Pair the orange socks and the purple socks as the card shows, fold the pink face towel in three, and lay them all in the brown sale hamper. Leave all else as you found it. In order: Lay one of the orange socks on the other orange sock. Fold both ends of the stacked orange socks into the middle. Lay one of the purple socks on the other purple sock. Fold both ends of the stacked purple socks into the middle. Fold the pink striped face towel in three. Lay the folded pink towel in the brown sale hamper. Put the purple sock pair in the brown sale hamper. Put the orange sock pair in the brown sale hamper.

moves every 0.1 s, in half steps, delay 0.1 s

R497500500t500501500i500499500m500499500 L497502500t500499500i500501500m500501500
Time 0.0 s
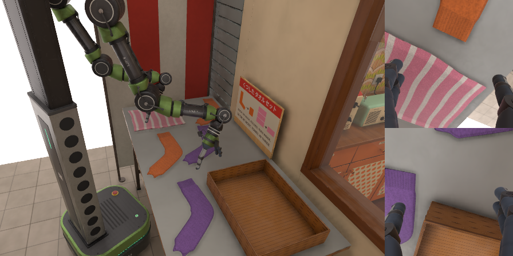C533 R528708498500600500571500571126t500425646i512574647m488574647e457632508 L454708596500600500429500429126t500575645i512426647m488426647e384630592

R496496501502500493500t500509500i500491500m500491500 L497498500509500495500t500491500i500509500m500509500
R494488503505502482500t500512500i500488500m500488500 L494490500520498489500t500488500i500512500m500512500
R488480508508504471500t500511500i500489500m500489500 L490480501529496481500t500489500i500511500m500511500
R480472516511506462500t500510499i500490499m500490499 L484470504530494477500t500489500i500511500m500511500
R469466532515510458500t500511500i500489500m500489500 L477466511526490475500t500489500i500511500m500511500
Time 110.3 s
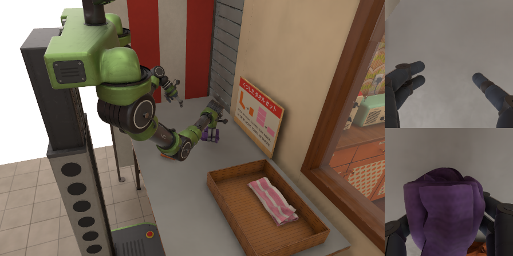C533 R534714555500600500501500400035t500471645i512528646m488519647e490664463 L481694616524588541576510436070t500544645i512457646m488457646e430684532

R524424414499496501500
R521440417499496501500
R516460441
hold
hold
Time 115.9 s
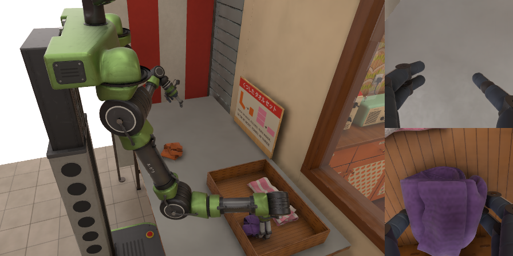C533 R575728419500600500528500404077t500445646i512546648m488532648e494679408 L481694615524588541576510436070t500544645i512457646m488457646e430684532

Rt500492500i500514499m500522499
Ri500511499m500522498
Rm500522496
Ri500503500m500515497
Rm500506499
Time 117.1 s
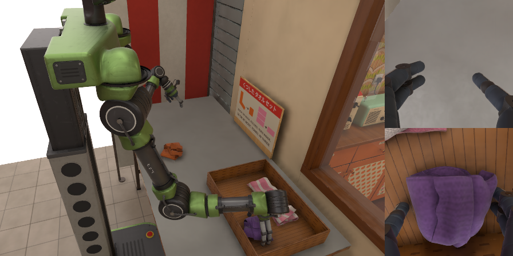C533 R575726419505600499528497404126t500429646i512571647m488571647e492680408 L482694615524588541576510436070t500544645i512457646m488457646e430684532

R483412514495500460500
R478404521496500457500
R469408529497500453500
R462416539498500455500
R449430559501500463500
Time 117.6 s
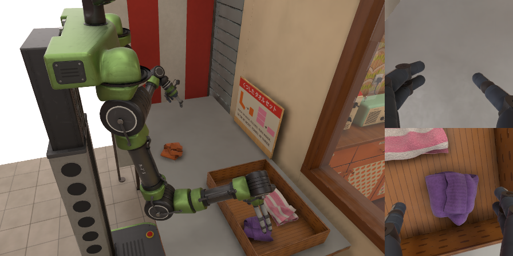C533 R572709422531595495526487404126t500426646i512573647m488573647e478684410 L481694615524588541576510436070t500544645i512457646m488457646e430684532

R436440580502500473500
R424454597503502489500
R418466605503502500500
R415478608503502511500
R415486611504500518500
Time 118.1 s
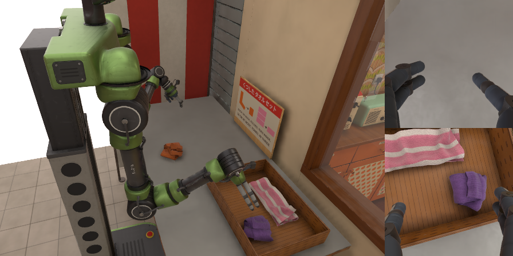C533 R560697438547588495522483404126t500426646i512573647m488573646e463686411 L481694615524588542576510436070t500544645i512457646m488457646e430684532

R415490611505500523500
R415494611505500526500
R415498611503502527500
R415502611503502527500
R415504611502502526500
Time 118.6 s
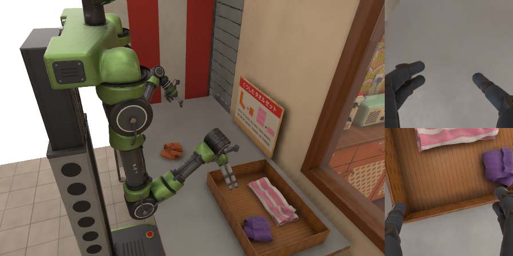C533 R543694460534594497524488404126t500426646i512573647m488573646e463686412 L481694615524588542576510436070t500544645i512457646m488457646e430684532

R415506611504500524500
R415508614504500521500
R413510612504502521500
R413512612504502518500
R415514611502502517500
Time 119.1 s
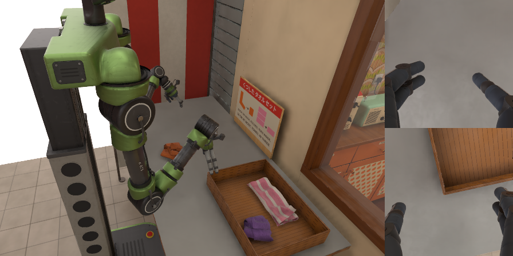C533 R525695483519598497524493403126t500426646i512573647m488573646e466685417 L481694615524588541576510436070t500544645i512457646m488457646e430684532

R415516611502502514500
R415516611502500514500
R415518611504502513500
R415518611504502513500
R414520609504502510500
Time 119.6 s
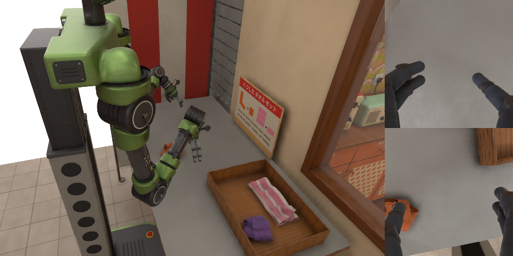C533 R510698503509600498523496403126t500426646i512573647m488573646e469684425 L481694615524588541576510436070t500544645i512457646m488457646e430684532

R414522609503500509500
R415522608504500507500
R418522605503502506500
R425520593503502506500
R437518579
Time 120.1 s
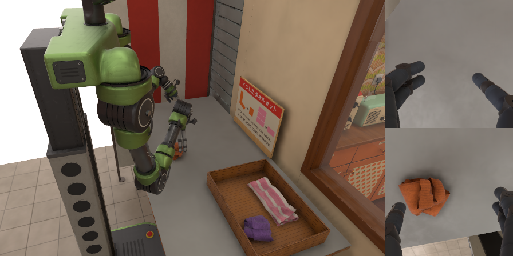C533 R491702528502600499522499403126t500426646i512573647m488573646e468682437 L481694615524588541576510436070t500544645i512457646m488457646e430684532

R456512553
hold
R491504508501500501500
hold
hold
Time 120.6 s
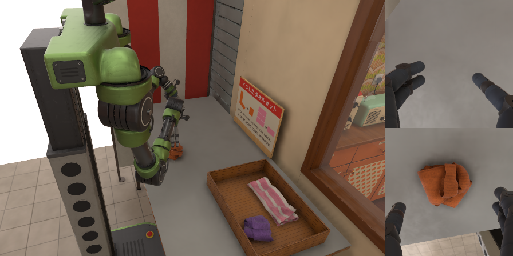C533 R482704539501600499522499402126t500426646i512573647m488573646e467680443 L481694615524588541576510436070t500544645i512457646m488457646e430684532

hold
R499528499
R497556500
R496584498
R496596498
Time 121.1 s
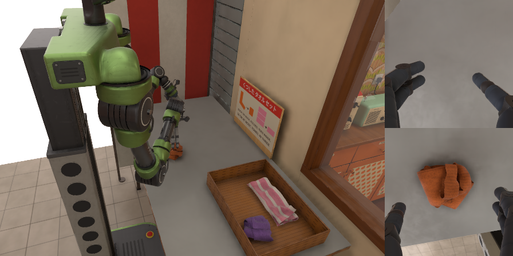C533 R482708539500600500522500402126t500426646i512573647m488573646e467680443 L481694615524588541576510436070t500544645i512457646m488457646e430684532

R496594498
R499584499
R499568499
R499556499
R499536499
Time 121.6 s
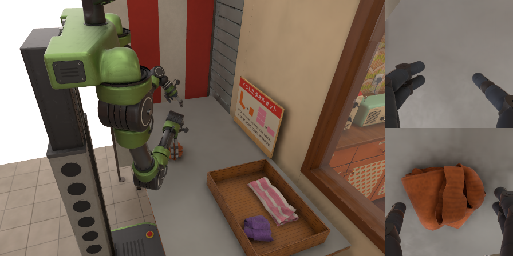C533 R482724539500600499522499402126t500426646i512573647m488573646e466681439 L481694615524588541576510436070t500544645i512457646m488457646e430684532

hold
hold
hold
hold
Rt500504499i500496500m500494500
Rt500516504i500482505m500481505
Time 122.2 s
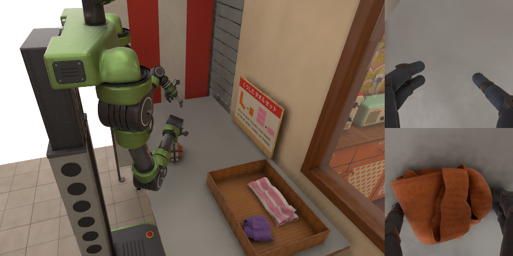C533 R482729539500600500522500402126t500426646i512573647m488573647e466682438 L481694615524588541576510436070t500544645i512457646m488457646e430684532

Rt500524505i500478505m500478505
Rt500526504i500478504m500478504
Rt500524501i500478502m500478502
Rt500525499i500478501m500478501
Rt500526497i500478500m500478500
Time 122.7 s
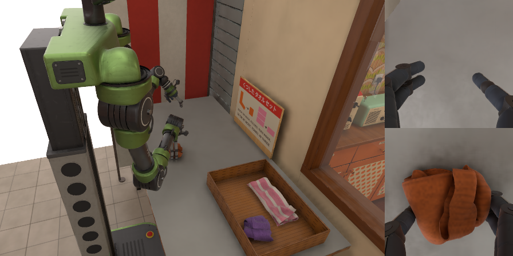C533 R482729539500600500522500402076t500456650i512549651m488548651e466681439 L481694615524588541576510436070t500544645i512457646m488457646e430684532

Rt500521496i500478499m500478499
Rt500509495i500479498m500480498
Rt500500497m500487498
hold
Rt500495500m500494498
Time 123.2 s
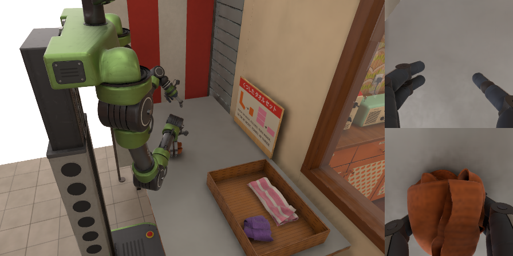C533 R482729539500600499522499402033t500476645i512527651m488525650e466681439 L481694615524588541576510436070t500544645i512457646m488457646e430684532

hold
Rm500496499
hold
R499502499
R500490497
R501472499
